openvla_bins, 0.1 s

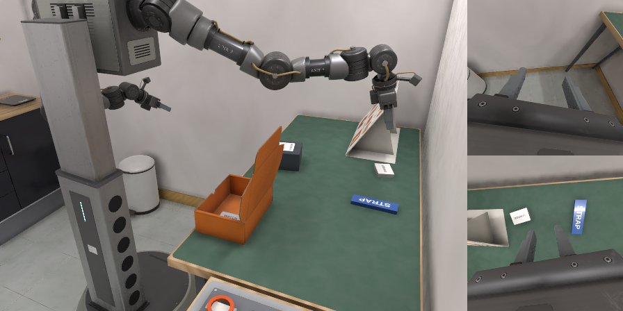R 493 -104 1124, 29 85 44, -24 51 -83, 34. L -340 -234 1722, 59 25 77, 71 29 -64, 67. Base. Camera 1476, -3 -90 -43

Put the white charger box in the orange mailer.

128 128 128 128 128 128 79 128 128 128 128 128 128 155 145 128 126
